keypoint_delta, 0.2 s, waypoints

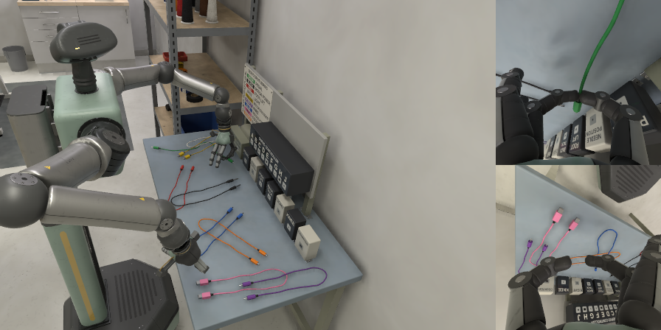R -101 863 666, 16 92 35, -81 -8 58, 18, tips 0 -19 129, 23 100 131, 0 17 130, -23 100 131. L -29 955 1357, 12 97 -22, 68 8 73, 0, tips 0 11 129, 23 -85 142, 0 -6 131, -23 -86 141. Base. Camera 1020, 4 59 81, 100 -8 0

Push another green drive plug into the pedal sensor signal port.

R500500500504501497496500502t500500500i500503497m500500500r500503497 L493494494504502511504501500t500492495i500503502m500512492r500504502 B500500500
